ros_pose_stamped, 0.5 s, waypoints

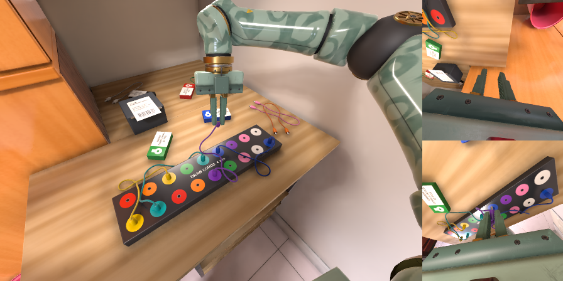R 540 -160 106, -32 10 -94, -21 -98 -3, 10. L 452 273 169, 50 -1 -87, 0 100 0, 26. Base. Head -20 47. Camera 233 -27 381, 64 -24 -73, -34 -94 0
right_pose: {position: {x: 0.5401, y: -0.1600, z: 0.1056}, orientation: {x: -0.981, y: 0.101, z: 0.165, w: 0.034}}
right_gripper: {position: 0.0105}
left_pose: {position: {x: 0.4517, y: 0.2730, z: 0.1685}, orientation: {x: 0.001, y: 0.967, z: -0.002, w: 0.256}}
left_gripper: {position: 0.0257}
base: {forward: 0.0000, left: 0.0000, turn_left: 0.000}
head: {pan: -0.351, tilt: 0.816}

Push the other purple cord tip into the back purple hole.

right_pose: {position: {x: 0.5173, y: -0.1933, z: 0.0830}, orientation: {x: -0.903, y: 0.183, z: 0.378, w: 0.095}}
right_gripper: {position: 0.0005}
